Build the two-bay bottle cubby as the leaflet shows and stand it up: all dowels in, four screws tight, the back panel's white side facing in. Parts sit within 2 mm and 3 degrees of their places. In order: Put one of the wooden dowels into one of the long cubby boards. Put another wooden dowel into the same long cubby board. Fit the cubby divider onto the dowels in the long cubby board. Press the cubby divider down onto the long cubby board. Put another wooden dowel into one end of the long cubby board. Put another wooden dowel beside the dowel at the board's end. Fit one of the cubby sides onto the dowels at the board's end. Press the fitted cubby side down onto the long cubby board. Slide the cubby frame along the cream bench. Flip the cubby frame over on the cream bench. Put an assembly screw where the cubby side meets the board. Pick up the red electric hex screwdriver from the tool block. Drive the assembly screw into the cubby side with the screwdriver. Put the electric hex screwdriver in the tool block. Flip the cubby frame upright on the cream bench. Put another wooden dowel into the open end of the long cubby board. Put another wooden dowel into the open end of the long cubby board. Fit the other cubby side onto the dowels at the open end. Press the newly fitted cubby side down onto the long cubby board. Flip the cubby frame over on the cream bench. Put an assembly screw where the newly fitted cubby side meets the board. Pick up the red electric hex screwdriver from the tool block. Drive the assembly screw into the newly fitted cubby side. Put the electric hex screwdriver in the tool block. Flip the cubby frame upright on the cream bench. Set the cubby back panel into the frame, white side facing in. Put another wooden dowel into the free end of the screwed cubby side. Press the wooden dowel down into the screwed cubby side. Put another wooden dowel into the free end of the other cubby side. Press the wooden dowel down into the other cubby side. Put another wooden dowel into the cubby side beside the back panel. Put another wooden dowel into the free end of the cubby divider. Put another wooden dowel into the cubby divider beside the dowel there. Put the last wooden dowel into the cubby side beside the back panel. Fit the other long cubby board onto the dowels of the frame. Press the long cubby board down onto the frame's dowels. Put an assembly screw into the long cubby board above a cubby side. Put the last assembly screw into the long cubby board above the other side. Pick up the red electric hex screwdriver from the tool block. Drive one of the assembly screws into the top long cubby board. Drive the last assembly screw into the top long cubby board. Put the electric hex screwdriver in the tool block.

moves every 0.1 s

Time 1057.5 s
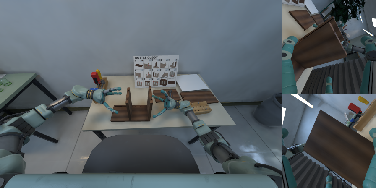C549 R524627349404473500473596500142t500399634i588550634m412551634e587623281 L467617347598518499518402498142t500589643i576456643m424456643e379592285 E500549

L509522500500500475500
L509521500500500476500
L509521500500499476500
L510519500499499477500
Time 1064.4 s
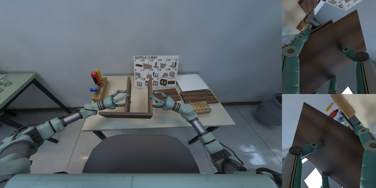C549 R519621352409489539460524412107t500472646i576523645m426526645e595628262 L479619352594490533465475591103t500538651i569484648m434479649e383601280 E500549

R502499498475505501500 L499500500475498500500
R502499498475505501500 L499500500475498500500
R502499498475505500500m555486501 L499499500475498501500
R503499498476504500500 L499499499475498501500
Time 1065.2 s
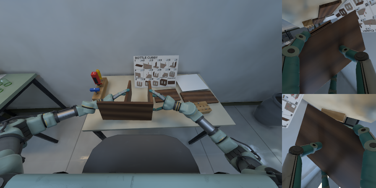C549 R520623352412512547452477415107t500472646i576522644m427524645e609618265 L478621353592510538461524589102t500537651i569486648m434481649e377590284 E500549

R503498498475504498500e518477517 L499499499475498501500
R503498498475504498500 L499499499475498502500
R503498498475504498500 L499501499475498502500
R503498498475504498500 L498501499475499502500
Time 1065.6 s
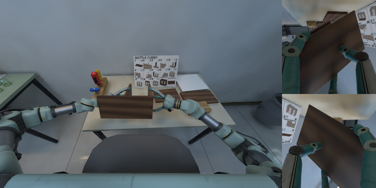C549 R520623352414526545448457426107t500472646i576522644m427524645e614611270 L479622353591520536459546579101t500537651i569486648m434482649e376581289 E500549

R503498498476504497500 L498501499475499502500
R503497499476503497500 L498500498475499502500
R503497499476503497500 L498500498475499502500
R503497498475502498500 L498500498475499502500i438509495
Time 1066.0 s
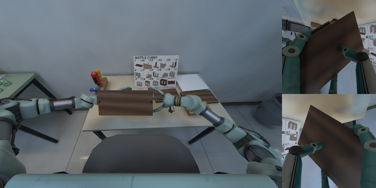C549 R520624351417539539445441441107t500472646i576521644m427523645e615607275 L478623353590530530457564563101t500537651i568487648m433483649e377572295 E500549

R503497498475502498500 L498499498475500502500
R503497499475502498500 L498499498475500502500e515460526
R503497499475502498500 L498499498476500502500i439509495
R503497499476501498500 L497499498476500502500
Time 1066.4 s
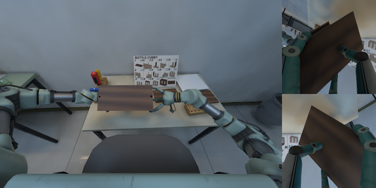C549 R520624350418550529443429460107t500472646i576521644m427523645e615603281 L478624352590538522456578544101t500537651i568487648m433484648e381561302 E500549

R503496499476501498500 L497499499476500502500
R503501499476501498500 L497504499475500502500
R503512499475501498500i440488501e493493514 L497515498475500502500e523490521
R503523499476501499500e487497515 L497525498477500502500e523505519
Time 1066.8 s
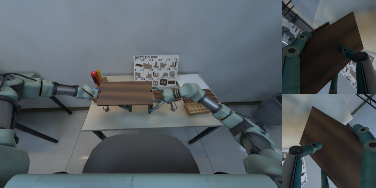C549 R520625350419557515441422480106t500472646i576521645m426523645e613600287 L478625352589543511455587522101t500537651i568487648m433484648e387553308 E500549

R503530499479500499500 L497532498479500502500e520518515
R503531500483500500500 L498534498483500501500e519524512
R503529499487500500500 L498532497487500501500e515527508
R503524499491501500500 L498526497491500501500e512523505
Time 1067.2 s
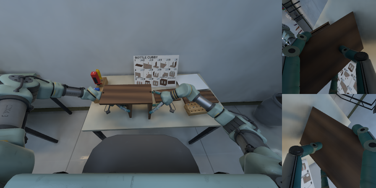C549 R520636349420559503441420496106t500472646i576521645m426522645e609601289 L478636351589545502455589504101t500537651i568487648m433484648e392560311 E500549

R503519499 L497520497e508519503
R503512499 L497514498
hold
hold
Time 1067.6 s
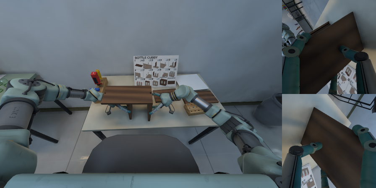C549 R521640350419559500441419500107t500472646i575522645m426523645e607603291 L478640352589545499455589500102t500537651i567484649m431481648e394564312 E500549

hold
hold
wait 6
Rt500499501i443485501m554486501 Lt500501501i442515495m558517496
Rt500493501i449488502m549489502 L496505496t500504500i450511497m551513498
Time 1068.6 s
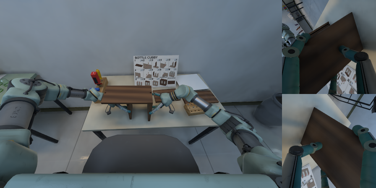C549 R521640350419559500441419501107t500472646i575522645m425523645e607603291 L478640352589545499455589499102t500537651i566483649m431480648e394564313 E500549

Rt500475502i466498504m532499504 Lt500518498i471499500m531501501e497507496
R502503498t500474500i473502502m526502502 L495506496t500517496i479494498m523496499
Rt500472499i480507502m520506502 Lt500520496i488490498m516492499
R502501498t500485499i476504503m524503503 Lt500520498i494488499m511491500
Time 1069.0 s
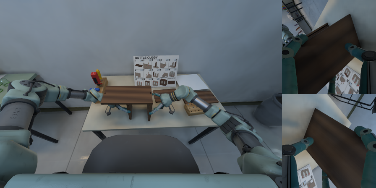C549 R521641349419559500441419501128t500445647i575528643m425529643e607603290 L478642351589546499454589499118t500555648i567475646m430473645e394566312 E500549

Rt500484499i480506504m520505504 L496500498t500521499i500484500m504488501
R503498498i477504505m522503505 Lt500510499i493492501m512496502
Rt500485500i482508507m516507507 L498498498t500508499i497490501m506492502
R503497499t500493500i478503507m522506507 L499499498t500503500i493492502m511494503
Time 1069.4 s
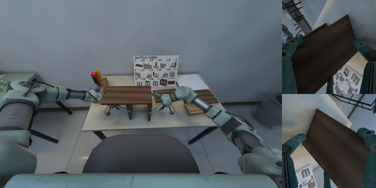C549 R522642349420560500440420500142t500427647i576535642m425536643e607603289 L477643351589546500454589499137t500573647i569464645m431464645e393566311 E500549

Rt500489499i484506508m516508507 L499499498t500510499i500487501m503489502
R502498499t500497500i479505508m520505507 Lt500502500i495493502m508493503
R501499499t500489496i485509505m513509503 L500499498t500508497i502493499m501491500
Rt500494498i482508505m515508504 L500499498t500508497i503494498m499493499
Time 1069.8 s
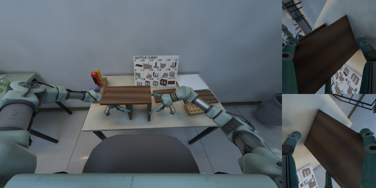C549 R523642349420560501440420501142t500418646i578542644m424542645e608603289 L476643351589546500454589499142t500580646i572453645m429455645e393566311 E500549

R499499499t500487492i490513499m506511498 Li503494497m498494498
R498499499t500485490i497514495m499513494 Lm500496499
Rt500488491i499512494m497511492 L501499498
R499499499i500510494m497509492 Li500500499
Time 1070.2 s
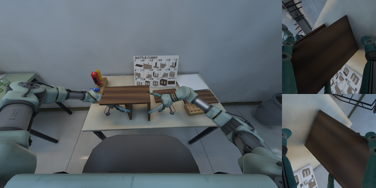C549 R522642349420559501441420500142t500401636i578555638m422555639e608603289 L476643351589546500454589499142t500589643i575448642m424450642e393566311 E500549

R500500499500500500500i501506495m495503494 Li500502500m503500501
Ri502503496m495501496 Li502507501
Ri503500498m495499498 Li502507501m502502501
Ri504498498m494499497 Lm501502501
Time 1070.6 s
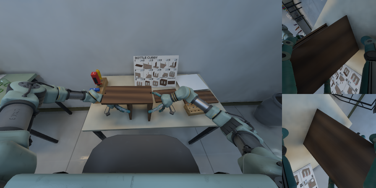C549 R522642350419559501441419500142t500399634i579559634m418557634e607603289 L476643351589546500454589500142t500589643i576454642m426450643e393566311 E500549

Ri505498498m495496499 Lm501503501
Ri506496499m496495500 Lm501504501
Ri507495499 Lm500504500
R500498499i506495499m498498500 Lm499505500
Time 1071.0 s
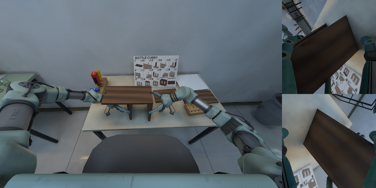C549 R522642350420559501441420500142t500399634i585554634m413551634e607603289 L476643351589546500454589500142t500589643i577455643m426454643e393566311 E500549

Lm498505500
Ri501498500 Lm498502500
Lm499499500
hold
Lm500499500
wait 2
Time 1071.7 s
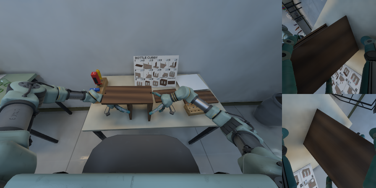C549 R522642350420559501441420500142t500399634i587550634m412551634e607603289 L476643351589546500454589500142t500589643i577456643m424456643e393566311 E500549

R508493498 L487495499
R515488498 L472491499e486497490
R520484498 L454486499e477495483
R520483498 L443484499e473496478
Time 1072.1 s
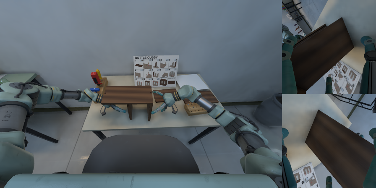C549 R526639349420559501441420500142t500399634i587550634m412551634e610601288 L467640351589546500454589500142t500589643i577456643m424456643e389565308 E500549

R514487498 L435482499e473495477
R508492499 L434482500e476493477
L440485502501499503500e479494479
L448488505502497505500e483495483
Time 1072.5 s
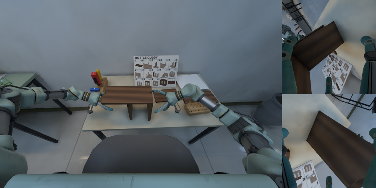C549 R529637349420559501441420500142t500399634i587550634m412551634e612600288 L448636352588547501453588500142t500589643i577456643m424456643e380563300 E500549

L455491508503495508500
L458491510504493510500
L459490510504492511500
L460488509504492511500e487488486
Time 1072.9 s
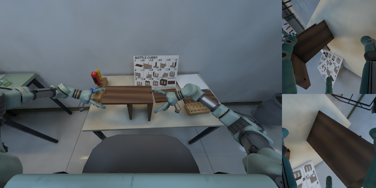C549 R529637349420559501441420500142t500399634i587550634m412551634e612600288 L434634356583556509444583500142t500589643i577456643m424456643e375559295 E500549

L460486509504493510500e488488485
L461484509504493510500
L461482509504493511500
L462480508504492511500e489487484
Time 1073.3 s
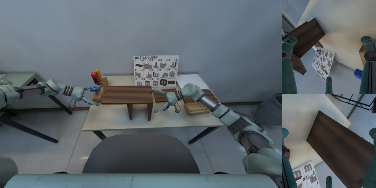C549 R529637349420559501441420500142t500399634i587550634m412551634e613600288 L421629359575564518435576499142t500589643i577456643m424456643e371554290 E500549

L464478508504492512500e489485484
L465476508504492512500e489488483
L467472509504491513500e491486485
L470470510505490513500
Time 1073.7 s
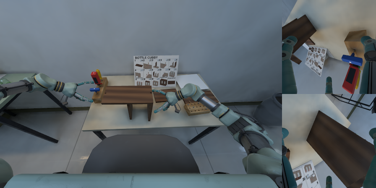C549 R529637349420559501441420500142t500399634i587550634m412551634e613600288 L410622363564572527426567495142t500589643i577456643m424456643e367550284 E500549

L474467509505490514500e492484484
L479464509506489515500e493481484
L486461509506489516500e494483485
L493459509506488516500e496484489
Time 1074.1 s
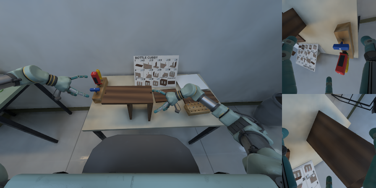C549 R529637349420559501441420500142t500399634i587550634m412551634e613600288 L402612366548579538417555490142t500589643i577456643m424456643e364544278 E500549

L502458508506488516500e498484492
L508459508506488516500e501483498
L515460507506489516500e504480503
L520462506506489516500e507483510
